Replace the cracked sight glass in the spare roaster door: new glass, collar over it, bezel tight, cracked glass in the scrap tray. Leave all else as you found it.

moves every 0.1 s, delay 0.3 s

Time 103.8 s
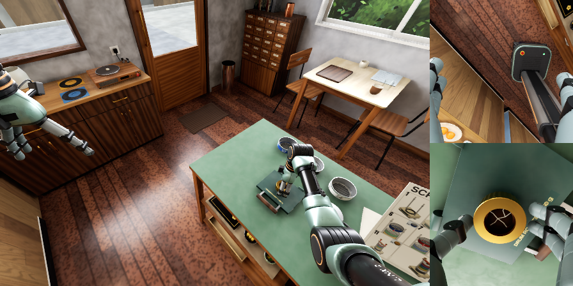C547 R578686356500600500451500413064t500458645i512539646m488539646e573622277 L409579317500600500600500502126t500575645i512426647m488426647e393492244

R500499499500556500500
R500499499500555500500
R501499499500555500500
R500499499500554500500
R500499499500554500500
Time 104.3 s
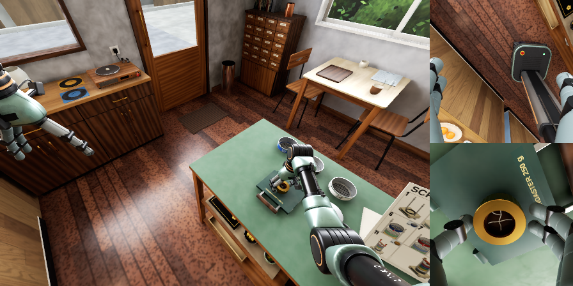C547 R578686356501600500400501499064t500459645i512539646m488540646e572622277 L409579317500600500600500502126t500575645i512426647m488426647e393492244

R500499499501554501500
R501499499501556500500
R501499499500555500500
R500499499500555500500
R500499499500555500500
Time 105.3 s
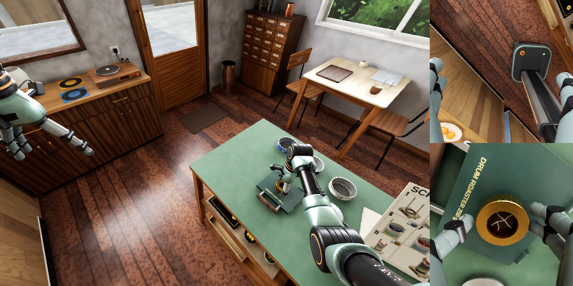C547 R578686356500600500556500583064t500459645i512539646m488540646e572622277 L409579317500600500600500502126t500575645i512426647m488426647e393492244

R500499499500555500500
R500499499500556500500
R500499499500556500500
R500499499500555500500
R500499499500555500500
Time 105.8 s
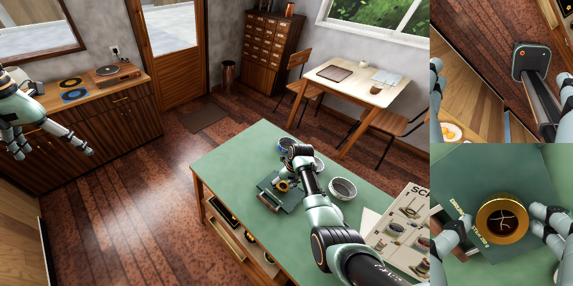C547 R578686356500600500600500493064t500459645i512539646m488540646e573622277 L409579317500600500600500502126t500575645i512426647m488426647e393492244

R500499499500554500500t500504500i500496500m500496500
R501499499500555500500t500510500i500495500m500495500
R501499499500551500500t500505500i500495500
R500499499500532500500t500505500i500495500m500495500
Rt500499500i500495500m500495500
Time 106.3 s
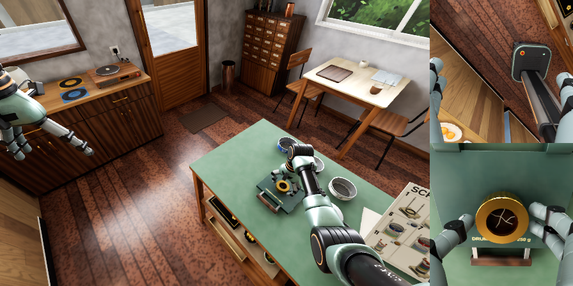C547 R578686356500600500553500415060t500461646i512538646m488538646e573622277 L409579317500600500600500502126t500575645i512426647m488426647e393492244

R501499498500497499500i500501500m500495500
R501499499500489500500t500513497i500492499m500493499
R501499499500472500500t500527492i500483496m500485496
R501498499500456500500t500535487i500475493m500478493
R501498499500448500500t500533488i500475493m500477494
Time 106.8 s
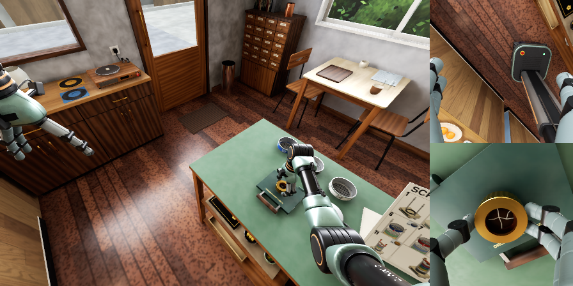C547 R578686356500600500522500403053t500463646i512534647m488532646e573622277 L409579317500600500600500502126t500575645i512426647m488426647e393492244

R501497499501446500500t500533488i500474493m500476493
R501497499501446500500t500532489
R501497500500447500500m500477494
R500497500500446500500
R500496500500445500500
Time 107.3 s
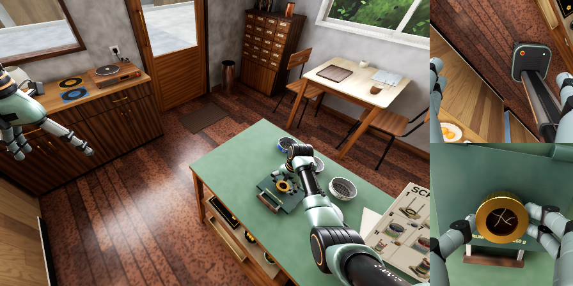C547 R578686356500600500589500454049t500467645i512533646m488532646e573622276 L409579317500600500600500502126t500575645i512426647m488426647e393492244

R500496500500446501500t500531490i500475494
R499496500500446501500
R499496500501445501500
R499496500501447501500t500529490i500476494m500478494
R498495500500446500500
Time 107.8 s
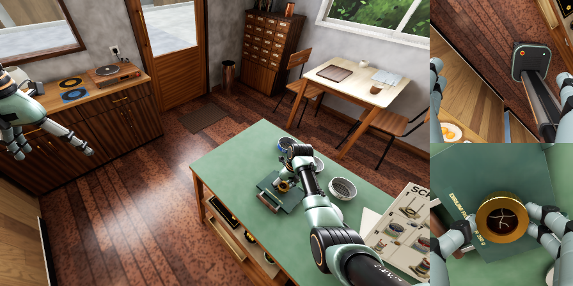C547 R578685356500600499580500561049t500467645i512534646m488532646e572622277 L409579317500600500600500502126t500575645i512426647m488426647e393492244

R498495500500445500500t500528491m500479494
R497495500500446500500
R497495500500446500500
R497495499500446501500
R497495499499446501500
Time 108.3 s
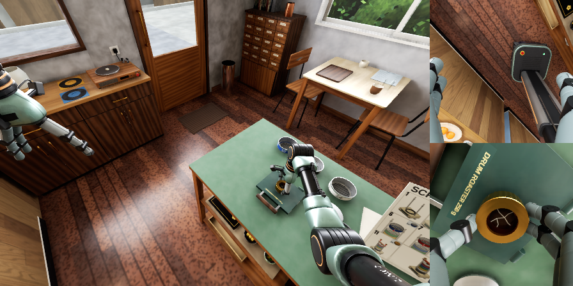C547 R578685356501600500490500600049t500467645i512534646m488532646e572622276 L408579317500600500600500502126t500575645i512426647m488426647e392492243

R497495498499446500500
R497495498500445500500
R497495498500445500500
R497495497500447500500t500528491i500478494m500480495
R498495497500446500500
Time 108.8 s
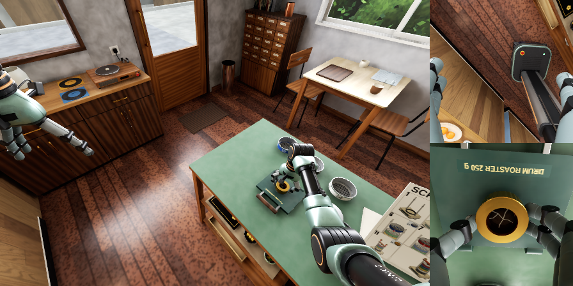C547 R578685356500600500415500552049t500467645i512534646m488532646e572622276 L408579316500600500600500502126t500575645i512426647m488426647e392492243

R498496497500445500500
R498496497500446499500
R499495497500449499500
R500498497499469500500
R500499498499488500500
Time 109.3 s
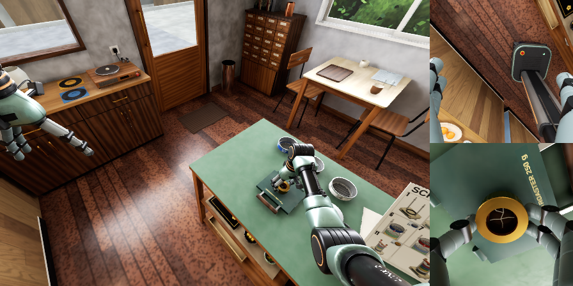C547 R578685356500600501416501446049t500467645i512534646m488532646e573622276 L409579316500600500600500502126t500575645i512426647m488426647e393492243

R500499500500498500500
hold
R500498499
R500490498
R499483500
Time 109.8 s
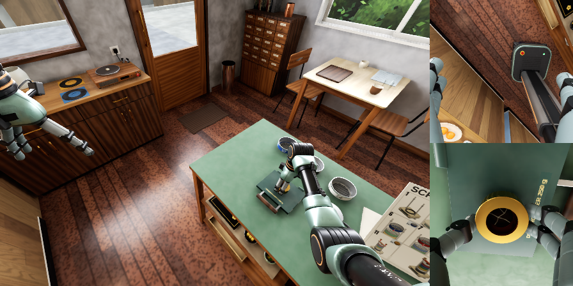C547 R577684356500600500435500424049t500467645i512534646m488532646e573622276 L409579317500600500600500502126t500575645i512426647m488426647e393492244

R494485505
R488491511
R481496517
R477498520500501500500
R481502516
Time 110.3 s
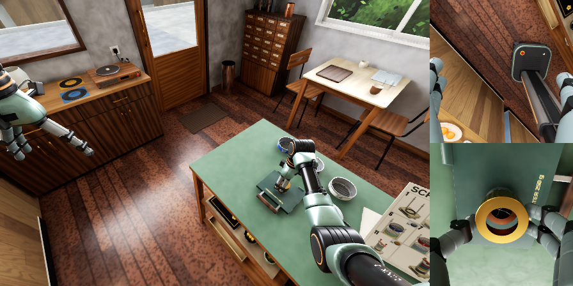C547 R576679358500600500435500424049t500467645i512534646m488532646e571621279 L409579317500600500600500502126t500575645i512426647m488426647e393492244

R487506511
R494513505
R499518500
R501517498
R500512499
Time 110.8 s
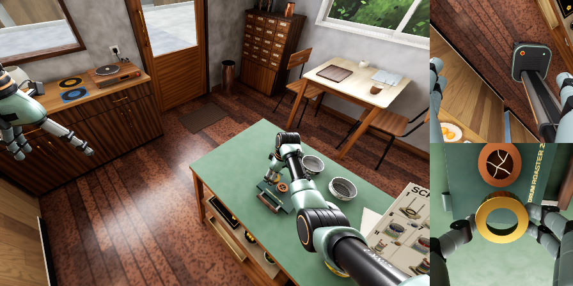C547 R567682367500600500434500425049t500467645i512534646m488532646e565615287 L409579317500600500600500502126t500575645i512426647m488426647e393492243

R500505499
hold
hold
hold
Rt500523494i500482496m500485497
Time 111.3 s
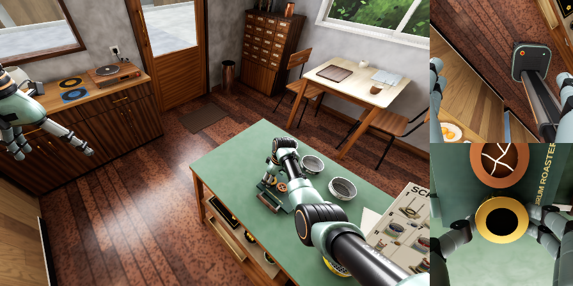C547 R566688367500600500434500425049t500467645i512533646m488532646e564614289 L409579317500600500600500502126t500575645i512426647m488426647e393492244

Rt500517498i500488499m500489499
Rt500498504i500504503m500508504
Rt500473504i500525503m500527503
R500502498t500463500i500533501m500532501
Rt500465496i500533497m500533496
Rt500482496m500521496
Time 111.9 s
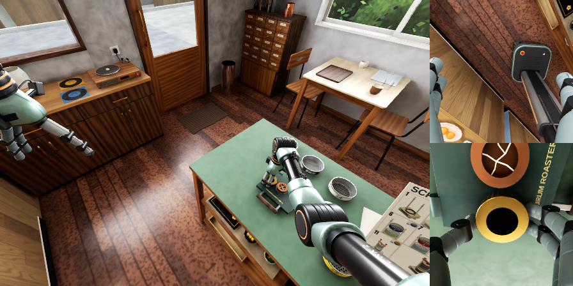C547 R566689367500600500434500425078t500452650i512547650m488547650e564614289 L409579317500600500600500502126t500575645i512426647m488426647e393492244

Rt500492497
Rt500497499
Rt500497499
R500498499t500504500i500496500m500495500
R501495499t500513500i500488500m500488500
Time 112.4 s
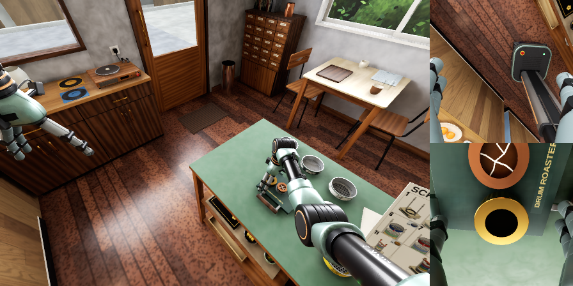C547 R566689367500600500434500425126t500426646i512573647m488574647e564615288 L409579317500600500600500502126t500575645i512426647m488426647e393492244

R501491499i500488500m500488500
R501490499t500510500i500489500m500489500
R500489499t500507500i500489500m500489500
R500490498t500505500i500489500m500489500
R501490498t500505500i500489500m500489500
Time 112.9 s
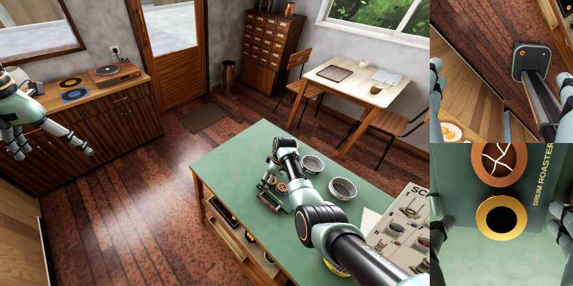C547 R566686367500600500434501425105t500438646i512560647m488560647e564615288 L409579317500600500600500502126t500575645i512426647m488426647e393492244

R502490498t500506499i500489497m500489497
R504491497t500508500i500489493m500488493
R505494495t500508500i500488487m500487487
R507496493t500509497i500495493m500495493
R508498492t500509494i500496493m500496493
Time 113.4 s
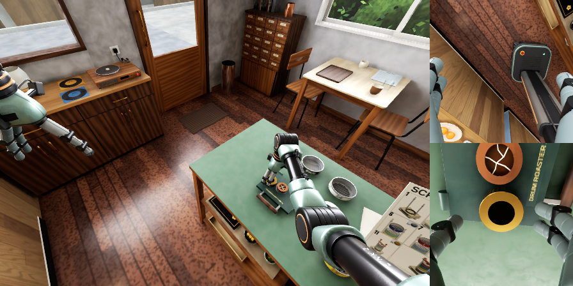C547 R567681366500600500434500425077t500448646i512542644m488542644e565616286 L409579317500600500600500502126t500575645i512426647m488426647e393492244

R508499492t500509491i500498496
R507499493t500506493
R507499493t500504494
R507499493t500503495
R507499492t500503499i500499500m500499500
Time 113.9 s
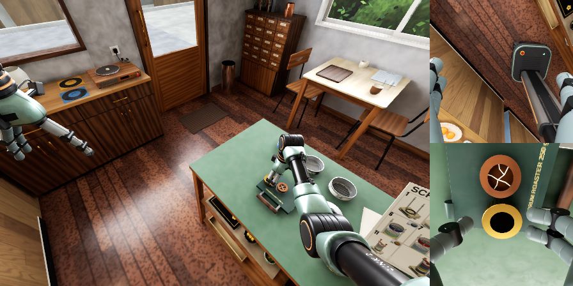C547 R571681363500600500434500425055t500462637i512533633m488533633e568619283 L409579317500600500600500502126t500575645i512426647m488426647e393492244

R507499492t500505501i500495499m500495498
R507499493t500500499i500500501m500500499
R508499492t500499497i500501500m500501500
R508500492
R507499493
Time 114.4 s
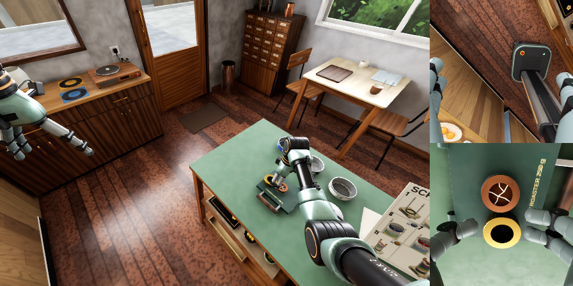C547 R574680360500600500434501425047t500467634i512531632m488531632e570621280 L409579317500600500600500502126t500575645i512426647m488426647e393492244

R506499493
R505499495
R502499498
hold
hold
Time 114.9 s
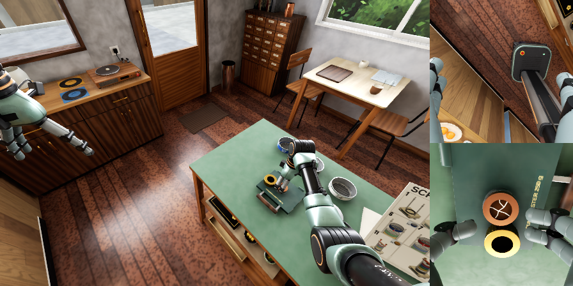C547 R578680356500600500434500425051t500465631i512533632m488533632e573622276 L409579317500600500600500502126t500575645i512426647m488426647e393492244

R500509500
R501518500
R501520499
R501515499
R500508498
R500502499
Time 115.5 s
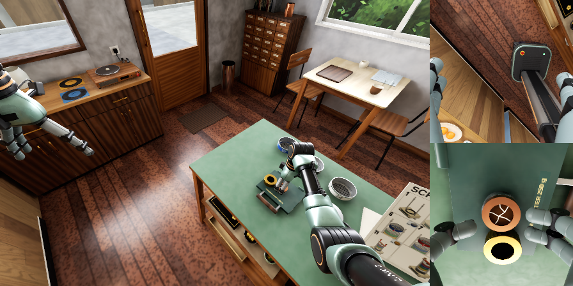C547 R578686357500600500434500425051t500465631i512533632m488533632e573622277 L409579317500600500600500502126t500575645i512426647m488426647e393492244

hold
Rt500505498i500496498m500496498
Ri500495498
Rm500496499
Ri500495500m500495500
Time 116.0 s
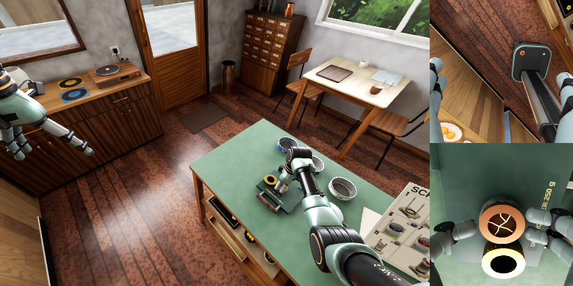C547 R578689357500600500434500425051t500465631i512533632m488533632e572622277 L409579317500600500600500502126t500575645i512426647m488426647e393492244

Rt500497501i500499500m500495500
Rt500505499m500499499
Rt500508498i500498499m500500499
Rt500511497i500496498m500499498
Rt500507498i500495498m500497499
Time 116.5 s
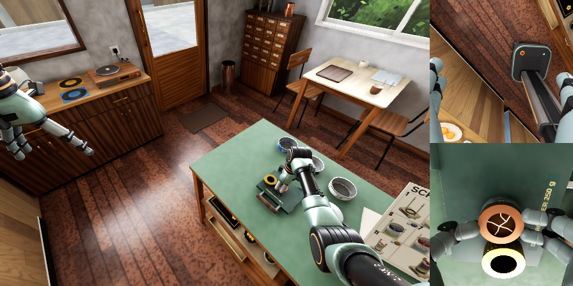C547 R578689357500600500434500425043t500468630i512528631m488526631e572622277 L409579317500600500600500502126t500575645i512426647m488426647e393492244

Rm500496499
R500499498
hold
hold
R500492498
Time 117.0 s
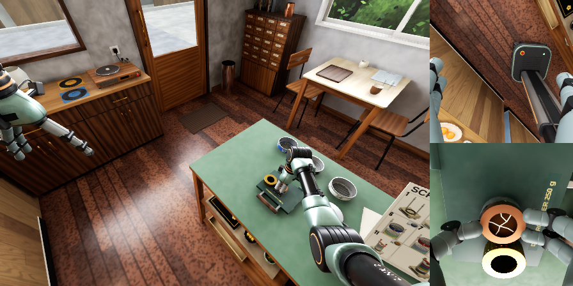C547 R578689357500600500434500425040t500472630i512529631m488528630e572622277 L409579317500600500600500502126t500575645i512426647m488426647e393492244

R501486498
R505487495
R510491490
R517494484
R523498480
R522502482
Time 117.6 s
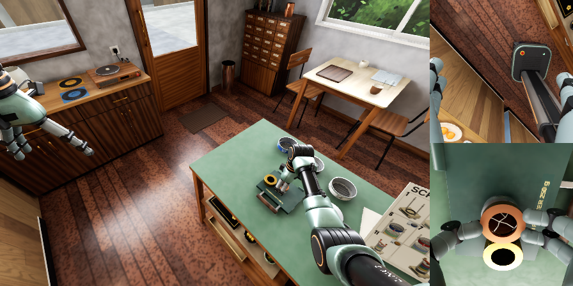C547 R579685355500600500434500425040t500472630i512529631m488528630e575623275 L409579317500600500600500502126t500575645i512426647m488426647e393492244

R517506485
R508513492
R502518497
R500518499
R500513499t500505498i500496498m500497499
